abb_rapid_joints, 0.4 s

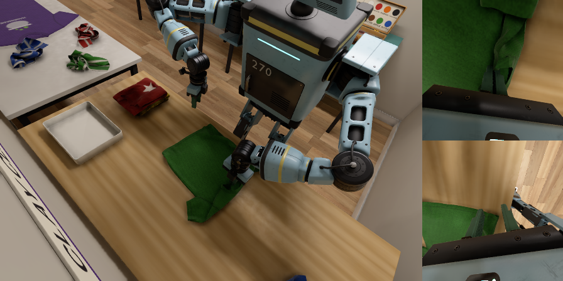R joints 111 61 -126 144 -114 70 -24, 259 -248 120, -1 0 -100, -94 -34 1, 36. L joints 86 31 -104 103 68 -70 -103, 402 119 24, -1 -2 -100, 0 100 -2, 3. Torso joints 483. Base. Camera 846 301 844, -51 -37 -78, -68 73 10
T_ROB_R: MoveAbsJ [110.9,60.5,-125.6,143.8,-113.7,70.2,-23.6], vmax, fine, tool0;
T_ROB_R: g_MoveTo 36.4;
T_ROB_L: MoveAbsJ [86.4,31.2,-103.5,102.8,68.5,-70.3,-103.2], vmax, fine, tool0;
T_ROB_L: g_MoveTo 2.8;
Set_torso [483.1];
Set_base [0.0,0.0,0.0];

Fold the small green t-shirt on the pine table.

T_ROB_L: MoveAbsJ [87.1,36.1,-101.6,106.2,70.5,-67.8,-106.1], vmax, fine, tool0;
T_ROB_L: g_MoveTo 5.5;
Set_base [0.1,-0.1,0.0];
